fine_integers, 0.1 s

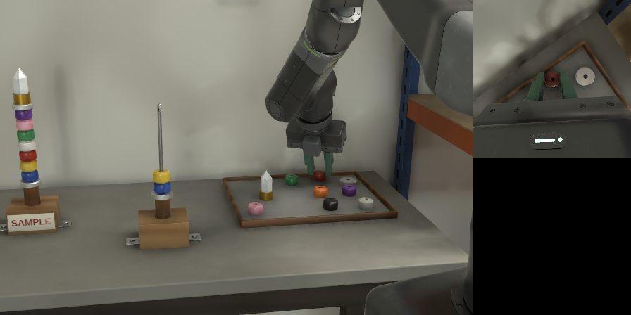R 789 -182 30, 31 -31 -90, -70 -72 0, 27. Camera -311 465 465, 88 -37 -31, -38 -92 0
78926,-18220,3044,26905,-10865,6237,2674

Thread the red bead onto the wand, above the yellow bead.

78734,-18070,4019,26908,-10870,6236,0
